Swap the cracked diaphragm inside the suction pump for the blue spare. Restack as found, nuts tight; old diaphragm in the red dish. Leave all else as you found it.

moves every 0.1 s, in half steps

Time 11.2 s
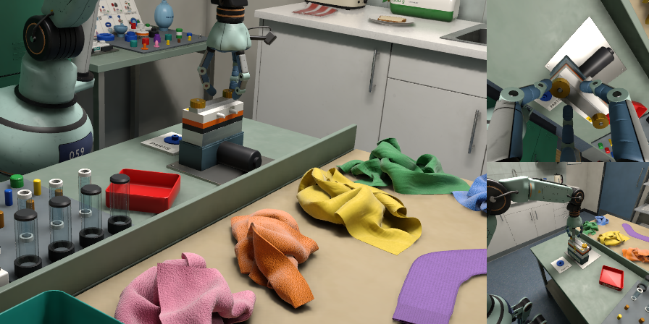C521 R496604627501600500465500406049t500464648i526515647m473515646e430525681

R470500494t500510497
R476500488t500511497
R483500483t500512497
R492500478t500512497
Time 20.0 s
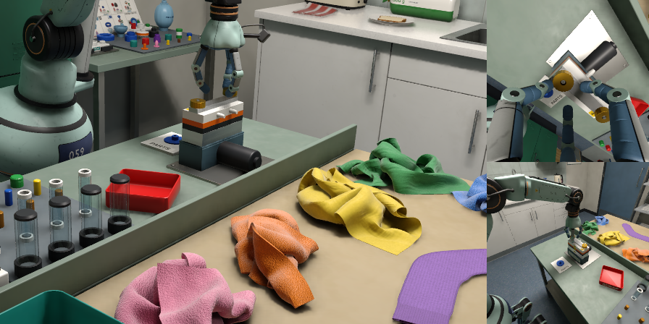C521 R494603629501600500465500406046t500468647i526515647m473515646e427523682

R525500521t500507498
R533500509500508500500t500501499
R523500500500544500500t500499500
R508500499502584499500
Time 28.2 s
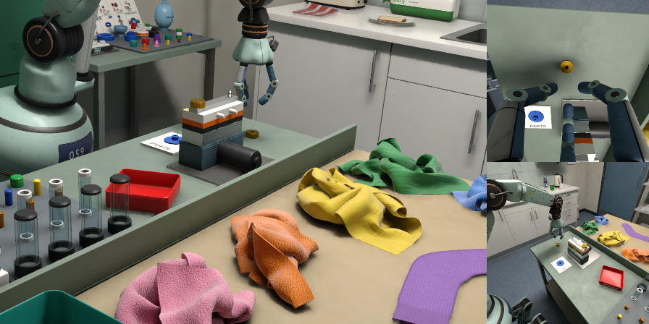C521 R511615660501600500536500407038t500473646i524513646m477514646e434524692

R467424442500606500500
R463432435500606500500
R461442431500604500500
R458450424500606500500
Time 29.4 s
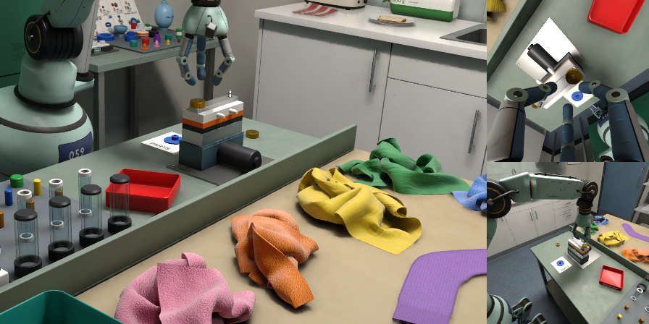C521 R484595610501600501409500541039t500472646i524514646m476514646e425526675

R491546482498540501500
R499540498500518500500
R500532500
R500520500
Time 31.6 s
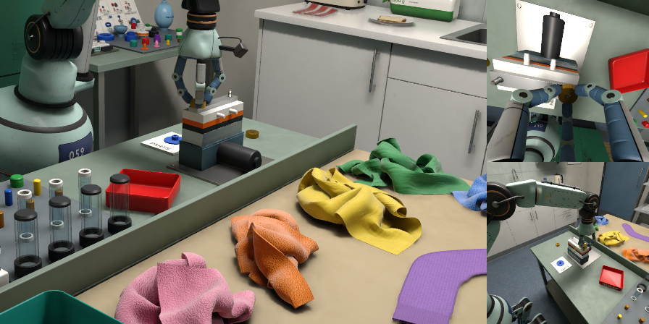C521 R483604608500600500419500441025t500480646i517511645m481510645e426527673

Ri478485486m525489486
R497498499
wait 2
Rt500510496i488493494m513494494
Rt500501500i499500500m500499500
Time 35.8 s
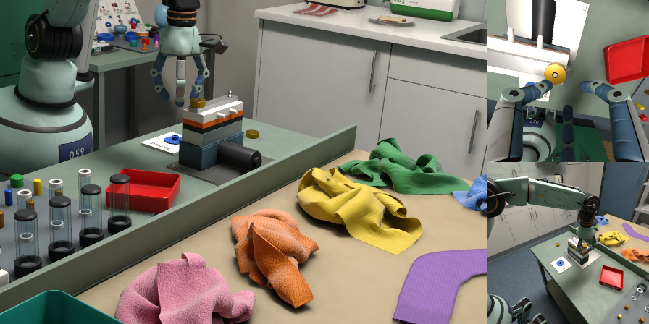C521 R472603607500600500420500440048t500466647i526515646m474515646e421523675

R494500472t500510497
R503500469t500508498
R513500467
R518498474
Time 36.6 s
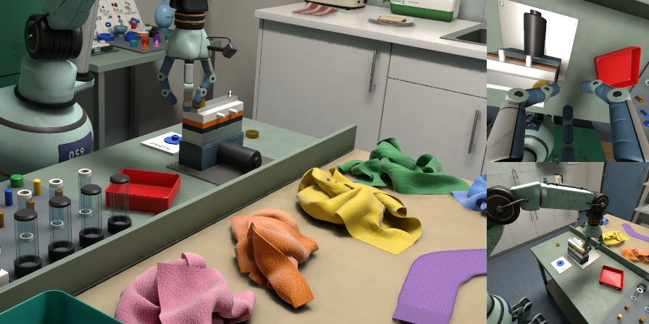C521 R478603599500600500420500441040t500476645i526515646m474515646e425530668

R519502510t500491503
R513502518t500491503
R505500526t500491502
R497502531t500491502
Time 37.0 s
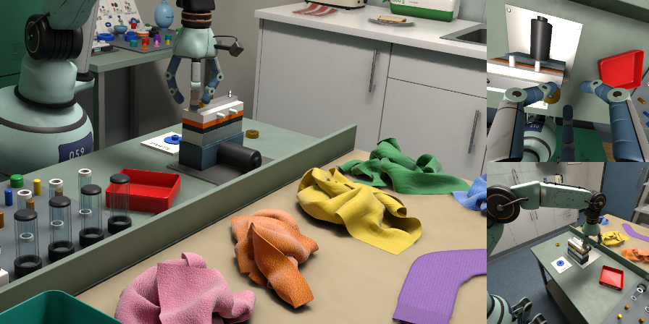C521 R481602602501600499419500441045t500470646i526515646m474515646e426529669

R487504533t500492502
R479506529
R475504520t500501500
R475500512t500505499
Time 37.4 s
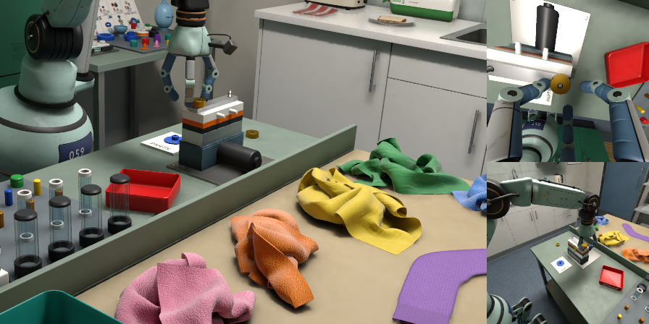C521 R477603607500600500419500441051t500461648i526515646m474515646e423525674

R476500505t500507499
R477500496t500509499
R480500486t500509499
R486500480t500510498
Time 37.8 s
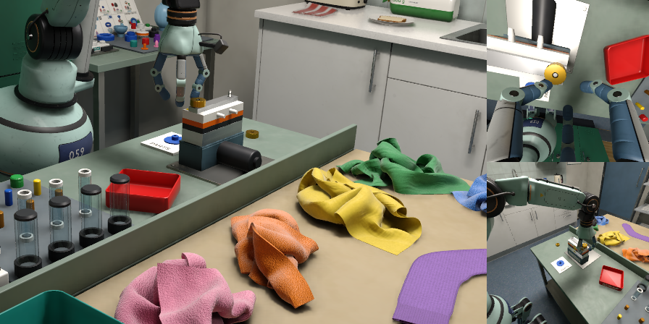C521 R473603607500600500420500440049t500464648i526515646m474515646e421523675

R494500472t500510498
R502500467t500509497
R514500465
R520498473t500499500
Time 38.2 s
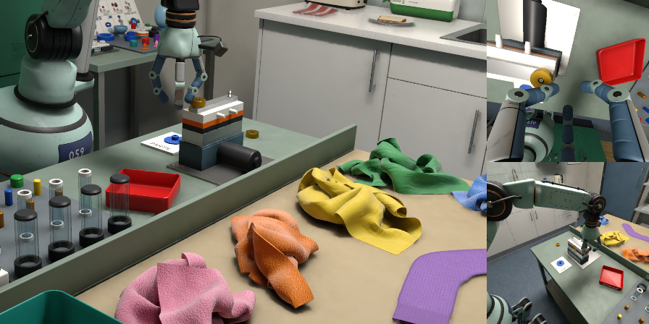C521 R473603601500600500420500440041t500476645i526515646m474515646e422526671

R521500483t500497501
R522500490t500495501
R524502495t500494502
R522502502t500493502
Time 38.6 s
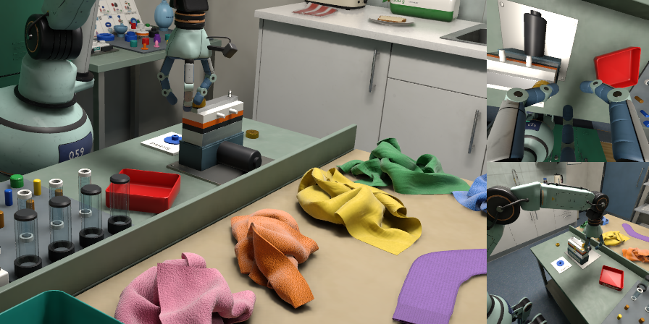C521 R478603599500600500420500441041t500475645i526515646m474515646e425530668

R518500513t500492502
R512500521t500492502
R506500528t500491502
R497502531t500491502
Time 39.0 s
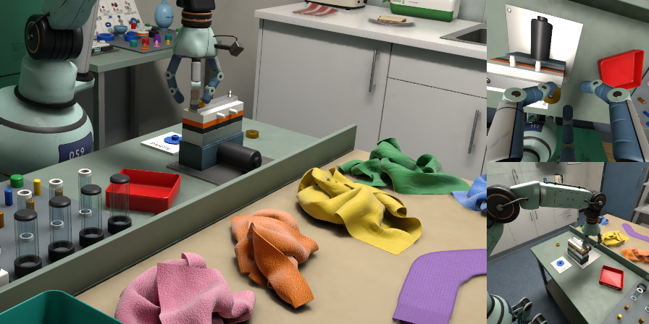C521 R481602602501600499419500441045t500469646i526515646m474515646e426529669

R487504533t500493502
R478504527
R475504520t500502501
R475502512t500505500
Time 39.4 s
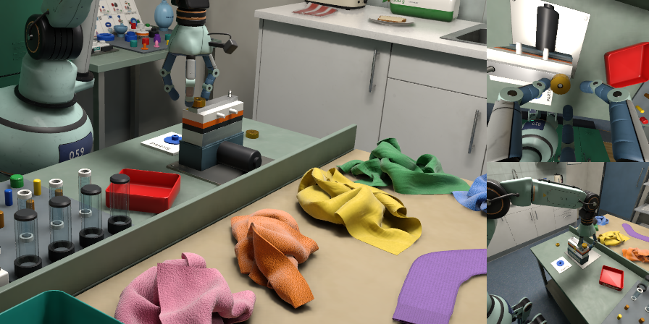C521 R478603607500600500419500441051t500461648i526515646m474515646e423525674

R474500504t500507499
R475498497t500508498
R481500488t500510498
R484500480t500511497
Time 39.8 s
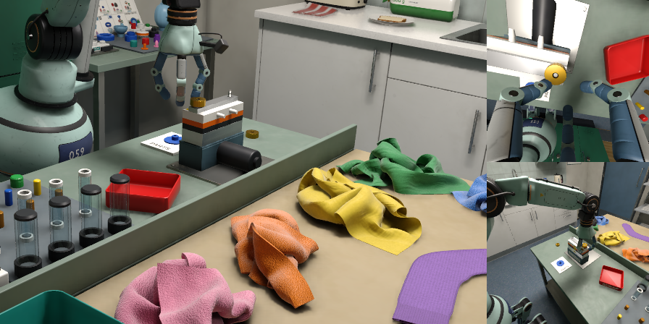C521 R473603607500600500420500440048t500465648i526515646m474515646e421523675

R494500472t500511497
R501500470
R506500472t500508498
Rt500501500
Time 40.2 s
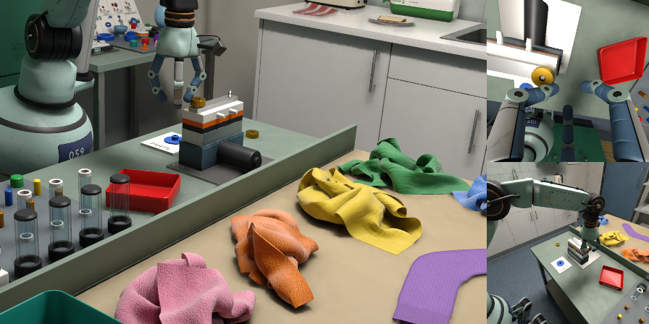C521 R472603602500600500420500440041t500476645i526515646m474515646e422525672

Rt500498501
Rt500496501
Rt500495501
R500500500t500494501
R505500496t500493502
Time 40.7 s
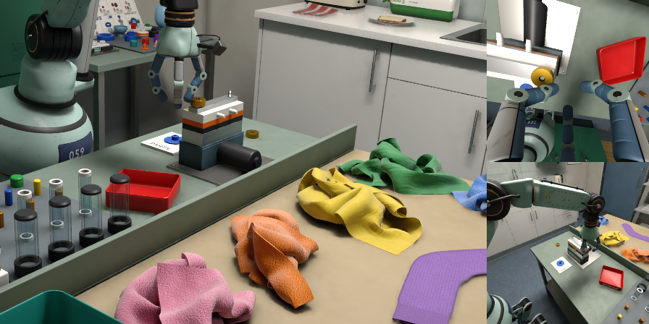C521 R472603602500600500420500441041t500475645i526515646m474515646e422525672

R512500487t500493502
R519502482t500492502
R524502484t500491502
R527502492t500490503
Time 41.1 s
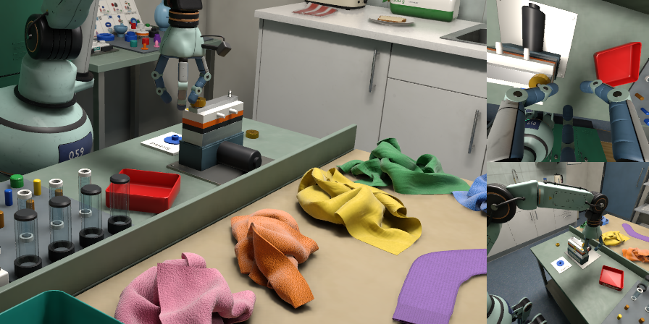C521 R475602599500600500420500441042t500475645i526515646m474515646e424529669

R528502500t500489503
R522504509t500489503
R515504518t500490503
R509502524t500491502
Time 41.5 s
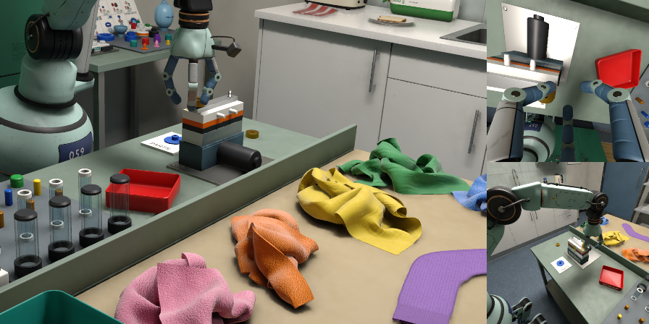C521 R480603599500600500419500441045t500470646i526515646m474515646e426530668

R502502529t500493502
R492502529t500497501
R484500525t500502500
R480500520t500504499
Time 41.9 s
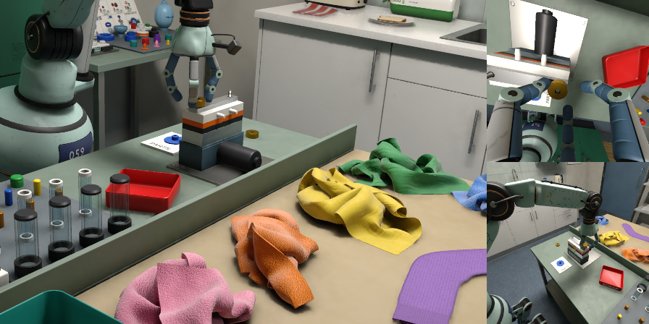C521 R480603605500600499419500441051t500460649i526515646m474515646e425526673

R478500515t500507498
R488500513t500508498
R511500517t500509498
R528500511t500508498
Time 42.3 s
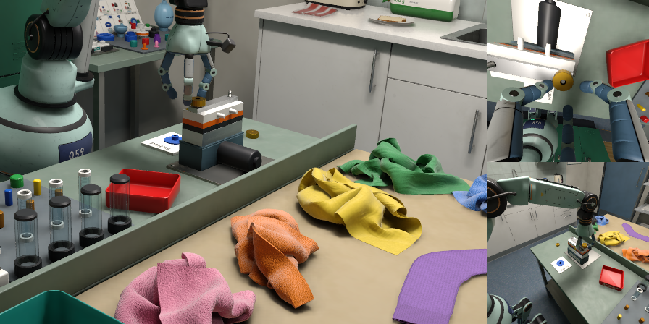C521 R477603609500600499420500441046t500467647i526515646m474515646e423524676

R534500494t500504499
R525500486502524499500t500501500
R512500491501568497500t500499500
R502500499499600498500
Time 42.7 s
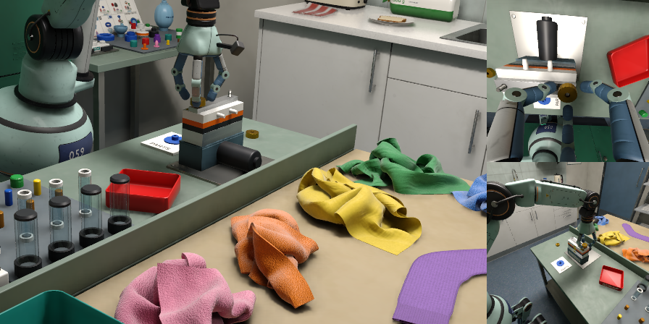C521 R483603608500600500408500462044t500471646i526515646m474515646e426527673

R500500500500608500500t500499500
R500500500500608500500t500506500i496498500m509495500
R500500500499610498500t500509500
R500500500499586498500t500504500i496498500m504498500
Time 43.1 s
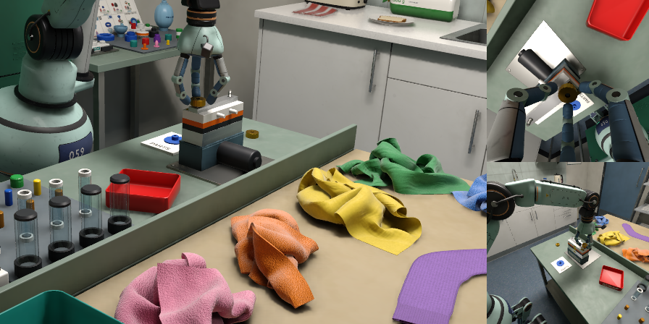C521 R483603608500600500409500542036t500475646i524514647m479512647e426527673

R500502500500542500500t500504500i496497500m503498500
Rt500503500i496497500m499500500
R500502500i496497500
R500500500500476500500t500503499i496498498m506496498
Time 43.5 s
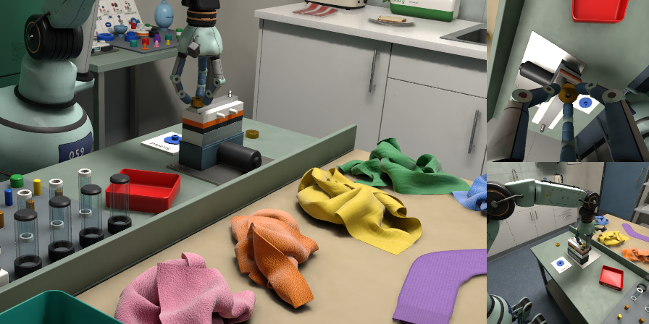C521 R483603608500600499418500558030t500478647i520511647m479512647e426527673

R500500500500434500500t500506497i492496496m511493495
R500502500501404502500m511494495
R500500500501394502500t500507497i492494496m513495495
R500500500500394500500t500508496i491493495m514495494
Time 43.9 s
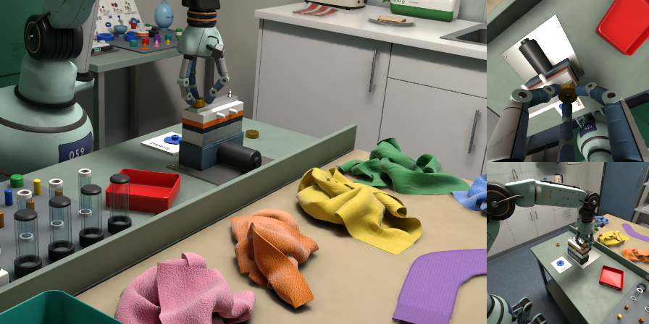C521 R483603608500600500400500499027t500479646i518511646m480510646e426527673

R498500501500396500500t500510496i489492494m516494493
R500500500498396501500t500511495i487491493m518493491
R499500498498396501500t500513494i484490492m519492490
R499500498501396502500t500514494i484490491m520491489
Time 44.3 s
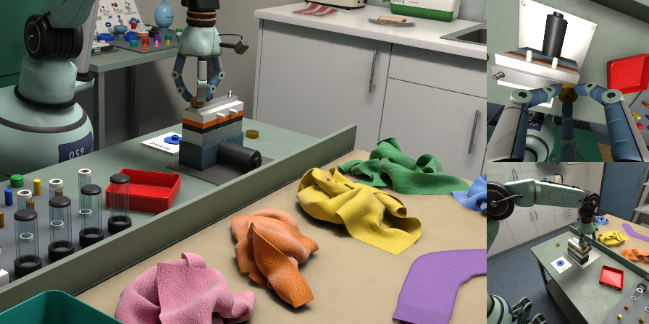C521 R483603608500600499423500436026t500479646i518511645m481510646e426527673

R499500498501394502500
R500500500500396500500m520492490
R500500500500394500500
R499500498499394503500
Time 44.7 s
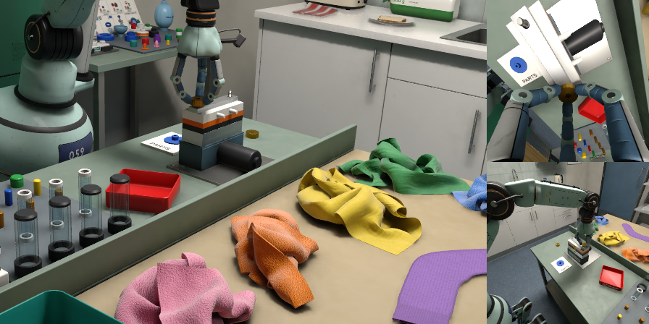C521 R483603608501600500492500400026t500480646i518510645m482510646e426527673

R499500498499396503500
R500500500500396500500
R500500500500396500500
R500500500499396503500
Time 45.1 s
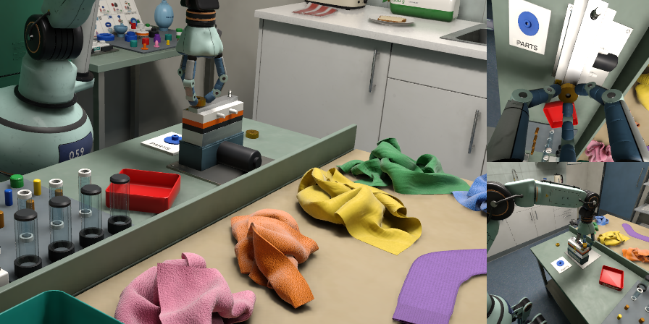C521 R483603608500600500573500431026t500480646i518510645m482510646e426527673

R502500499499396503500
R502500499500396500500
R500500500500394500500
R500500500498396501500
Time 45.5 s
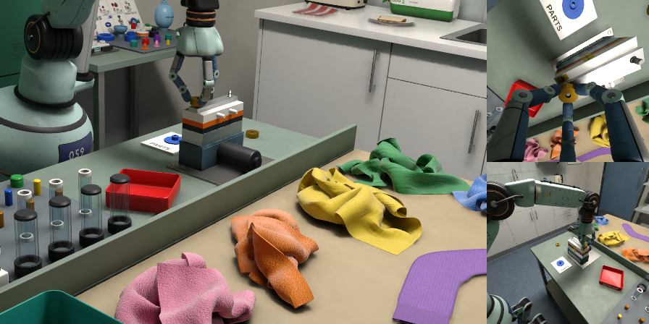C521 R483603608500600500600500503026t500480645i518510645m482510646e426527673

R500500500499394503500
R500500500501394502500
R500500500501394502500
R500500500500394500500
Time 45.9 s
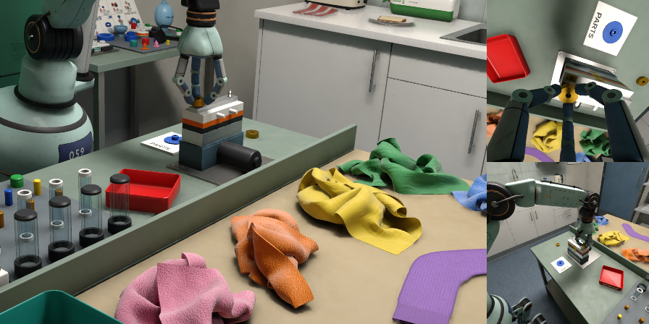C521 R483603608500600500568500573026t500480645i519510645m482511646e426527673

R500500500500396500500
R500500500498396501500
R500500500498396501500
R500500500500412500500
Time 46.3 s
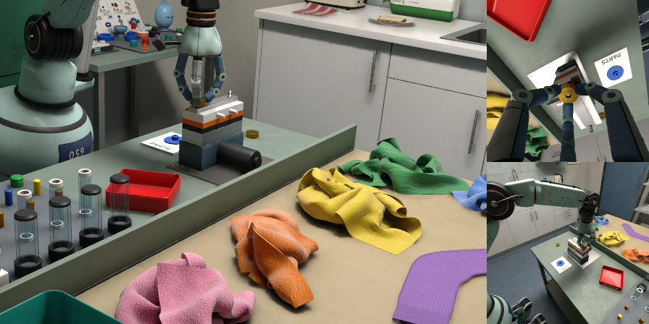C521 R483603608500600500496500600026t500480646i519510645m482511646e426527673

R500498500500438500500
R500496500500456500500
R500496500500462500500
R500496500498472501500t500508496i489494495m514495494
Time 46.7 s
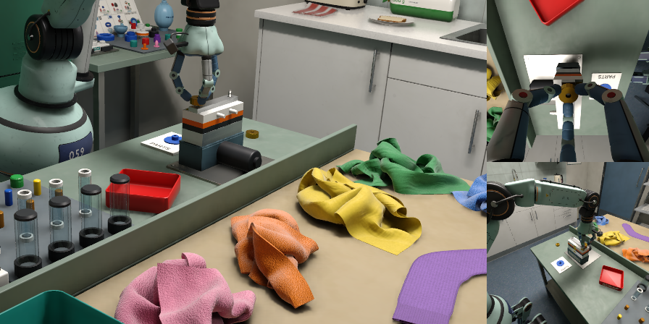C521 R483603608500600500461500592026t500480645i519510645m482511646e426527673

hold
R500498500500498500500
R500500500
hold
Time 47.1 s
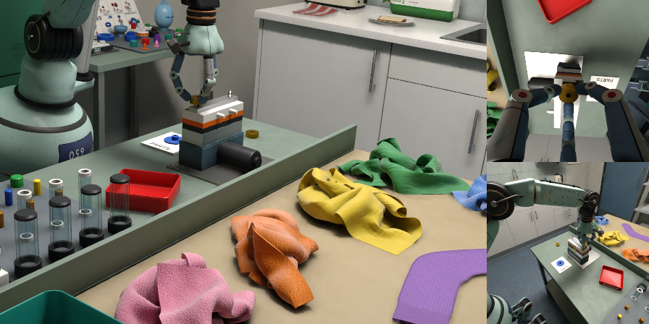C521 R483602608500600500453500588027t500480645i520510646m483512646e426527673

hold
R500488500
R498476501500502500500
R491470504500516500500
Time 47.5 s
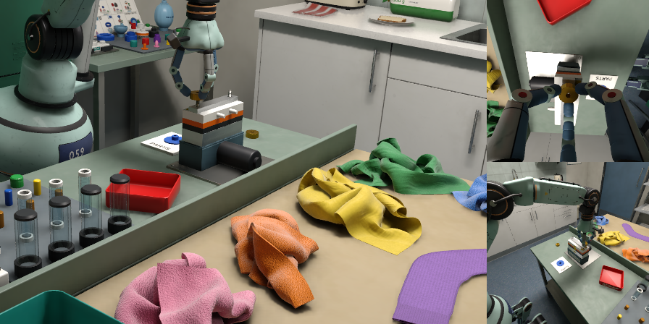C521 R483600608500600500453500588027t500480645i520510646m483512646e426527673

R479474508500536500500t500509496i487493494m514492493
R460494517500562500500t500511496i484492493m516491492
R441516524500582500500t500512494i482491491m518490490
R434532529502594499500t500513494m519490490
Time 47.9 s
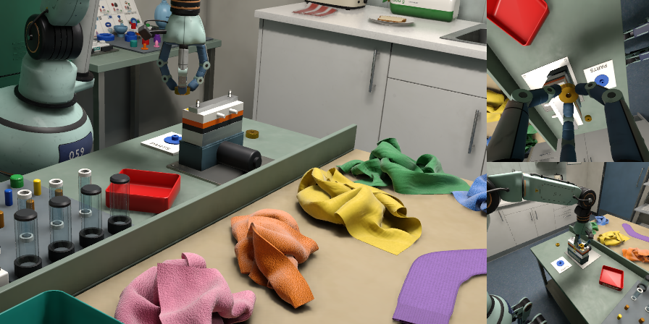C521 R474599611500600499495501600026t500480645i519511646m482511646e420521679

R434540529502600499500
R435546527500600500500
R437550526500600500500
R440552527502600499500
